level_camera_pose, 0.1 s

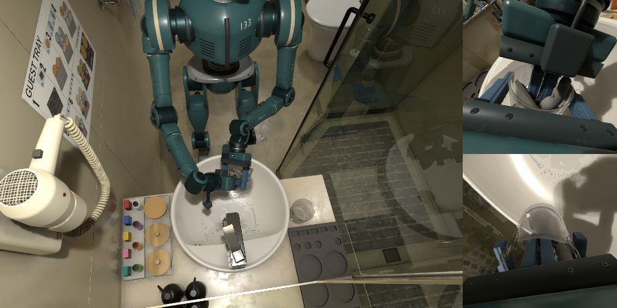R 60 997 346, 70 66 25, -71 62 33, 5. L 38 981 332, -10 50 -86, -73 56 40, 88. Base. Camera 1912, 3 91 42, 100 -3 0
R515749336570566525429562533005 L510745333490550414427556540088 B500500500

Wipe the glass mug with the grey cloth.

R517748335580557517452544576002 L509745333490549413427556540079
